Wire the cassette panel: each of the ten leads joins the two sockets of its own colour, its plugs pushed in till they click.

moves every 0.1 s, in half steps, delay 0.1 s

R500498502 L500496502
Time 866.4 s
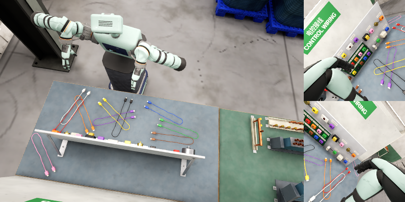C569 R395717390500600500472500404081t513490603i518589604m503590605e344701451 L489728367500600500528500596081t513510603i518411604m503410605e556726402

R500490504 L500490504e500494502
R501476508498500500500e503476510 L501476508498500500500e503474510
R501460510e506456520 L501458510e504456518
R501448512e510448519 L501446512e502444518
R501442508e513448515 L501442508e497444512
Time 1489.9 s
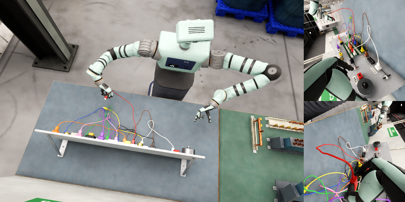C569 R437775358480586454592500461006t515526591i515552592m505538553e441770446 L598763318496550414600500495060t513511603i513413605m505463562e679695373

hold
hold
hold
hold
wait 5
R514492495500498500500
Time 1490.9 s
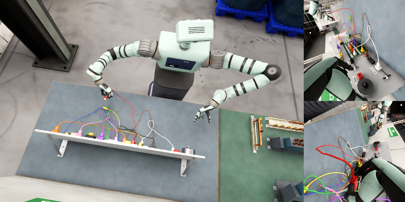C569 R437775358480586454592500461006t515526591i515552592m505538553e441770446 L598763318496550414600500495060t513511603i513413604m505463562e679695373

R529486485500496500500
R550478472500492500500
R571472460500490500500
R586468450500488500500e483486441
R594464446500484498500e484482427
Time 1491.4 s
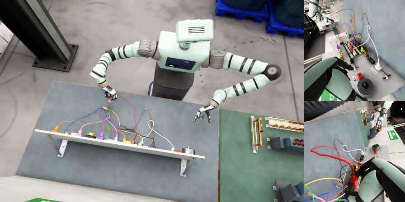C569 R448771352483587453594501466006t515526591i515552592m505538553e438767440 L598763318496550414600500496060t513511603i513412604m505463562e679695373

R598462443498484498500e485476419
R598462445498486500500e491474412
R598462445500486498500e498476406
R596464446500486498500e508478401
R594474448498488498500e518488404
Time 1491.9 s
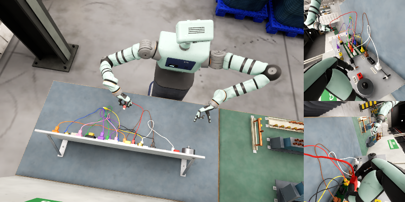C569 R475762337489587452598501479006t515526591i515552592m505538553e435760418 L598763318496550414600500496060t513511603i513412604m505463562e679695373

R592484452498490498500e526496409
R591492456e533504417
R589500456e542510422
R587506458e548512426
R587506458e552514429
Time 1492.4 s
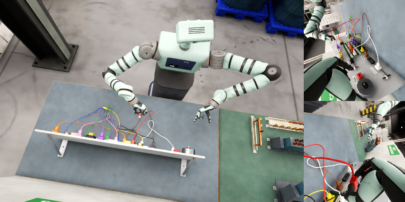C569 R500759323493587451599500486006t515526591i515552592m505538553e442759394 L599763318496550414600500496060t513511603i513412604m505463562e679695373

R587506458e558512431
R587506458e561510435
R587508460e565510440
R585508461e569508444 L500496500
R585506459e572506448 L495496490498500500500
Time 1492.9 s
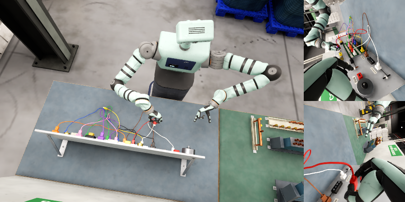C569 R523762311493587451599500486006t515526591i515552592m505538553e458761375 L599763318496550414600500496060t513511603i513412604m505463562e679695373

R585510459e574504454 L488500475496500500500e488512475
R583516457e575506461 L476502454494498501500e480522458
R580522455 L463504439492496501500e467526441
R572530454 L447508438490496501500e448524428
R564532454 L433510447490496499500e433518425
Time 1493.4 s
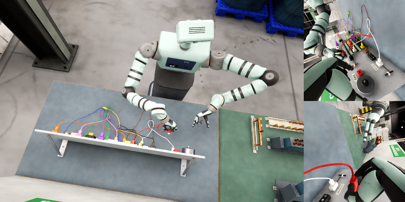C569 R547767299493587451599500486006t515526591i515552592m505538553e478761363 L594764308497547412600500497060t513511603i513412604m505463562e674698365

R550528456 L428516460490496499500e426524428
R534520457 L433518470488496501500e430530438
R517510460 L449518472488498501500e444530453
R503504466 L465516471490498501500
R498500474 L478510476492498499500
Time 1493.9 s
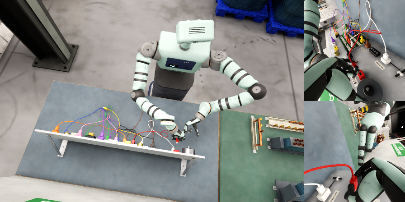C569 R559774286493587451599500486006t515526591i515552592m505538553e493760359 L578769295501538407600500501060t513511603i513412604m505463562e657704347

R497498486 L487506487
R497496494 L492502497498500500500
hold
L500496502
hold
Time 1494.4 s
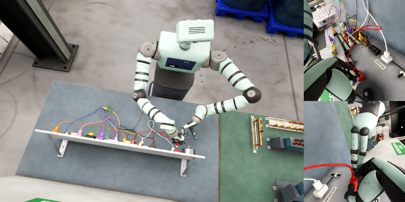C569 R558774282493587451599500486006t515526591i515552592m505538553e495758358 L574771291501534406600500502060t513511603i513412604m505463562e653708344

hold
hold
L498496502
R498496504
hold
hold
hold
R498496502
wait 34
R496496496492498501500
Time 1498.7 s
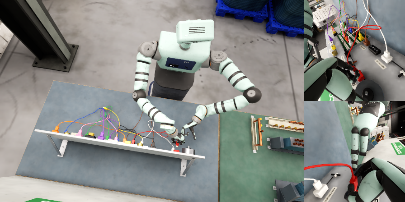C569 R558774282493587451599500486006t515526591i515552592m505538553e495758358 L574771291501534406600500502060t513511603i513412604m505463562e653708344

R495496490486496501500
R495496488486496501500
R495496486488498501500
R495498486492498501500
R497498490
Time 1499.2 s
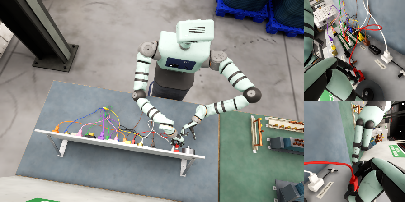C569 R557774278494581442599500489006t515526591i515552592m505538553e494759358 L574771291501534406600500502060t513511603i513412604m505463562e653708344

R497498494
R498498496
R498500498
hold
hold
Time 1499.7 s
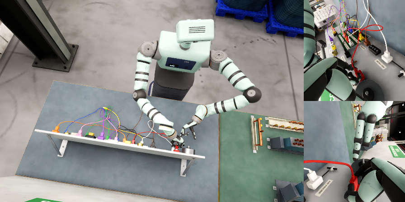C569 R557774276494580441599500490006t515526591i515551592m505538553e495759358 L574771291501534406600500502060t513511603i513412604m505463562e653708344

hold
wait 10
L495500490
L492504479
L488506475
L488504475
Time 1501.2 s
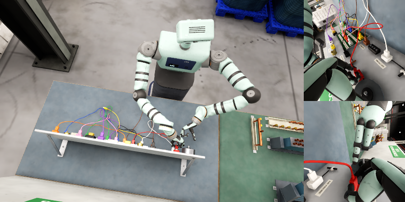C569 R557774276494580441599500490006t515526591i515551592m505538553e495759358 L574771288502534406600500502060t513511603i513412604m505463562e652709344

R498498500498502498500 L490504479
R498500500494502497500 L493502487
R498500498 L493500491
L495496490e488500495
R498498498 L499496488e490494497
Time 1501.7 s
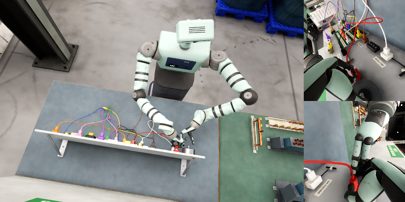C569 R557774276495579439599498489006t515526591i515551592m505538553e494760359 L571773283501534406600500502060t513511603i513412604m505463562e649710342

L501498486e492500497
R498498498 L502498482i499498499e498504498
L502498480
R500498498 L502496476
L502500474i498501500
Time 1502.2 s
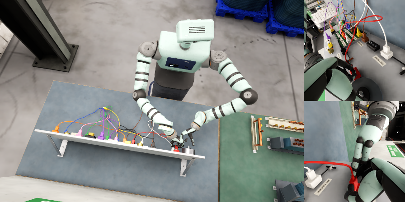C569 R557774276495579439599498489006t515525591i515551592m505538553e495760358 L572773281499534406600500499062t513511603i514409603m505463562e649710342

Rt502522485m500500499 L500500478
Li497503501
R498498504500500500500
Li497504501
Rt502517490i504483490 L501496488i496505501m499500500
R498496502t500506497i501494497 L503494506
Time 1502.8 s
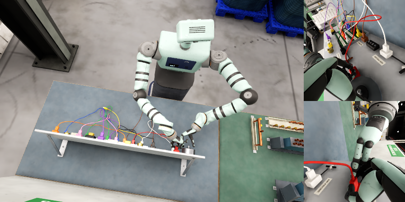C569 R557774275494579439599498488006t514526591i515551592m505538552e495760358 L572773280498535406600500498063t513511603i514408603m505463563e649710342

R498496500t500499500i500501500 L507490530i496507502
L513484553i497505502
Rt500498500i500502500 L514476569i501500500m501500500e519476514
R499494512t499497500i499503500 L505470578502500500500i502498500
R500492522t499497500 L491468585506502499500
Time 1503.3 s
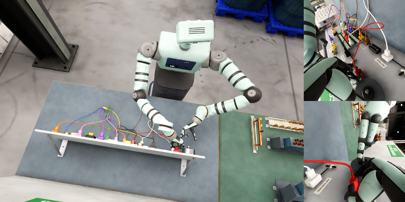C569 R557774275495579439599498489009t514524591i515553592m505538552e495760358 L575769291501534406600500501059t513511603i511415605m505463563e653707344

R499486534500502500500t499493500i499508499m500499504e496504500 L472466593508504499500e490470505
R496476549500504500500m500499505e479512510 L454466596510506499500e470468497
R481464562500510500500m500500505e467514513 L437466590512506499500e451468488
R466456571502518500500m500500505 L430470576512506499500e439472485
R451452578504528500500m500500505 L450480546508506499500e451478492
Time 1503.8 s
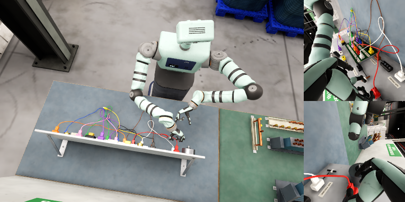C569 R553767289490579440598498480020t513517591i514562592m505537558e487763362 L561760317497544410600499496060t513511603i512413604m505463563e645697344

R437456584504534500500 L471490518
R429462580504538500500t501500499 L475492510502502502500
R420466575504540500500m500500501 L467488509504502502500
R407478566506540499500 L459490512504504500500
R399486559506540499500 L453488514504504500500
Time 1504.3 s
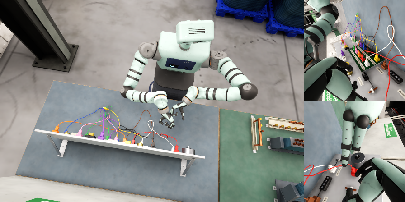C569 R532758310471581449585498448020t514517590i514562592m505537562e470763368 L552759321494547412600500493060t513511603i512413604m505463563e636694343

R392492553504540500500e433494544 L451488514506504499500e454484498
R390496552504540500500e432494552 L451488514506504499500
R390496550504540498500e429486556 L455488514506502499500
R392496549504540498500e429480562 L455488514504502500500
R392498549504540500500e434476568 L455488514504504500500
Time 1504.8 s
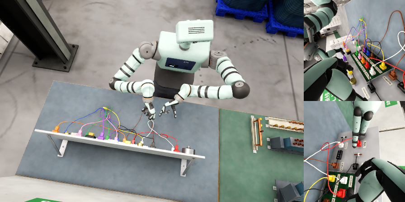C569 R504758323458583463563498423020t514517590i514562592m505537562e454761380 L540756324492552415600500491060t513511603i512413604m505463563e626690343

R390498550504540500500e436476578 L455486514506504499500
R392504549504540498500e445480585 L455486514506504499500
R394512551502540498500e452484592 L455486514504504500500
R398520555502540500500e462494596 L459490514504504500500
R400528557504540500500e474504597 L465490511504502502500
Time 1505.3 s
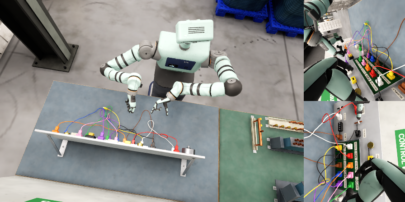C569 R474760336450585482531498405020t514517590i514562592m505537562e437756403 L526754327490556418599499487060t513511603i512413604m505463563e614687344

R400532557502540498500e486510598 L477490508504502502500
R400534557502540498500e494518595 L488494505
R400534557502540500500e504524588 L496496502
R402536555502540500500e513530581
R410546548502534500500e522538570
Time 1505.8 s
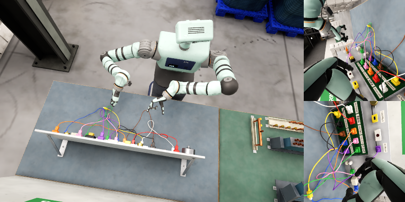C569 R443771353450586504491500400020t514517590i514562592m505537562e434761434 L521753328489558419599500486060t513511603i512413604m505463563e610686345

R421558537500528500500
R437578519500520500500
R452594504500510500500 L502496502
R465598493500504502500
R473592490
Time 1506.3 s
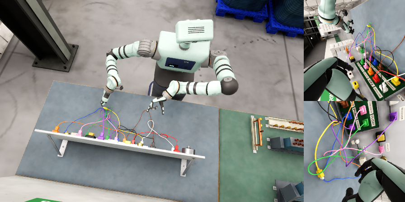C569 R428791358452587512476500403020t514517590i514562592m505537562e441771444 L521753328489557419599500486060t513511603i512413604m505463563e610686345

R481568494
R490542497
R496518498500500500500
hold
R502498502
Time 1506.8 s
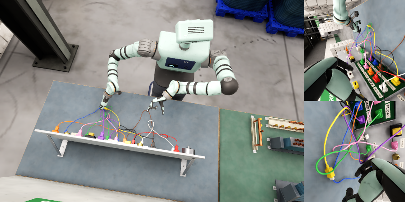C569 R424805356452587512476500403020t514517590i514562592m505537562e445776446 L521753328489557419599500486060t513511603i512413604m505463563e609686345

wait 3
R504496502 L504498502
hold
R504496500 L504496502
hold
hold
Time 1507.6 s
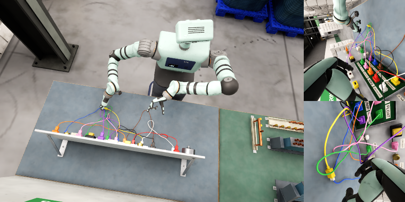C569 R424805356452587512476500403020t514517590i514562592m505537562e445776446 L521753328489557419599500486060t513511603i512413604m505463563e610686345

hold
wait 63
R500500502497502490500t500501500i500498500
R498504502494504476500t500505500i500495500
R494510503489508465500
R492516503486510457500i500496500
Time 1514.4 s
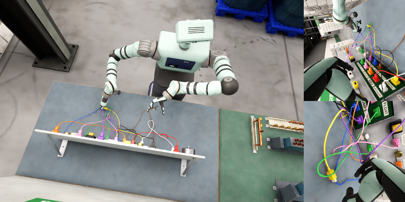C569 R424806355463592510474500403016t514519590i514559592m505537562e445776446 L521753328489557419599500486060t513511603i512413604m505463563e610686345

R490518503484510453500i500498500
R490518503484510453500t500502499i501495498m500500499
R492520503482510455500t500499500i500499500m500500501
R494522503482508459500t500502500i500496499m499500500
R498526500490506473500t500500501i499502501m500500501
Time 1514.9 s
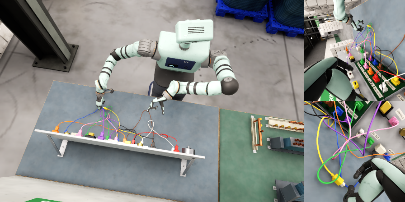C569 R423813355507600497465500407011t514522590i515555591m505536562e446776449 L521753328489557419599500486060t513511603i512413604m505463563e610686345

R504530498495504486500
R512526497
R516518495t500502500i500498500
R516510495t501505498i501495498m500500499
R512504497t500502500i500498500m500500499
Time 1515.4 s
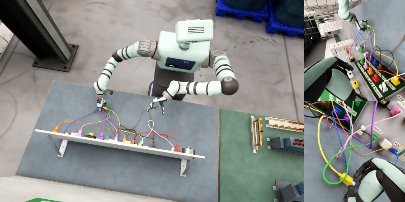C569 R425820354517598494462500407010t514523591i514555592m505536563e449780448 L521753328489557419599500486060t513511603i512413604m505463563e610686345

R508500499t500503500i500495500m500501500
Rt500502501i500496501m500500501
Ri500495500
Rt500503500i500495500
Rt501502498i501496498
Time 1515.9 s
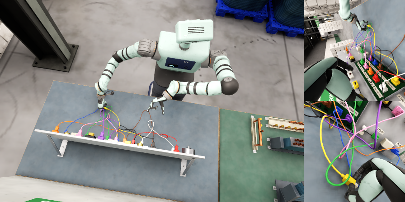C569 R426821353516598494462500407003t514527591i515549592m505536563e450781448 L521753328489557419599500486060t513511603i512413604m505463563e610686345

Rt501511494i502489493m500500498
Rt503518489i504483487m500500497
Rt503520488i505482486
Rt503522487i505480485m500500497
Rm500500497
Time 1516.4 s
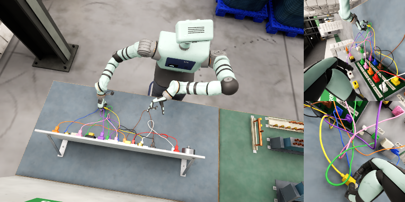C569 R426821353516598494462500407002t515528590i515548592m505536560e450781448 L521753328489557419599500486060t513511603i512413604m505463563e610686345

Rt503522486
Rm500500497
hold
hold
Ri505479484m500500498
hold
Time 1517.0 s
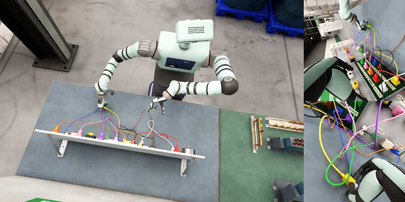C569 R426821353516598494462500407002t515528591i515548592m505537556e450781448 L521753328489557419599500486060t513511603i512413604m505463563e610686345

hold
Rm500501498
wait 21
Rt501521485
hold
hold
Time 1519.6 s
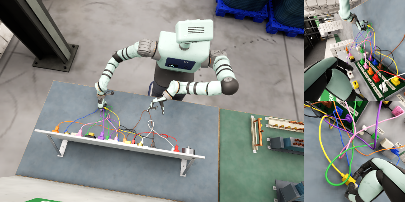C569 R426821353516598494462500407002t515528591i515548592m506538553e450781448 L521753328489557419599500486060t513511603i512413604m505463563e610686345

hold
hold
hold
hold
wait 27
R501496508 Lt500491500i500506501
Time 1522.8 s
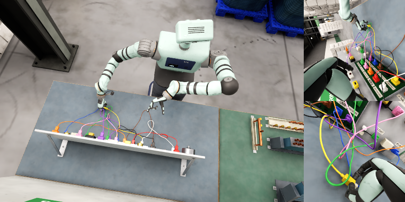C569 R426821353516598494462500407002t515528591i515548592m506538553e450781448 L521753328489557419599500486060t513511603i512413604m505463563e610686345

R497494516 Lt500487496i500511495
R494490527 Lt500484489i500512491
R493484537498496502500e504492528 Lt500487487i500509488
R496474545496490504500e505488540 Lt501488491i501508490
R500464550492484505500e504482548 Lt501490496i501510494
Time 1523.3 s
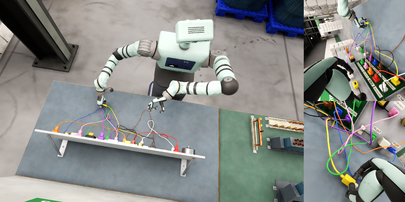C569 R424818361515599493466498406002t514528591i515548593m506538553e451779455 L521753328489557419599500486031t513490592i513430594m505463563e610686345

R510452547487474507500 L503502506502504504500t500497500i500501500
R522440542481466510500t502521486i505479482 L501508510507508507500t500492498i501510496m500500498
R538428527479460508500 L500520518513512515500t500497499i501504499m499500500
R551420510478458506500 L496530524520518522500t500493498i501510496m500500499
R561414491476458504500e497490506 L494538529524522526500t500503500i500499501m500500501
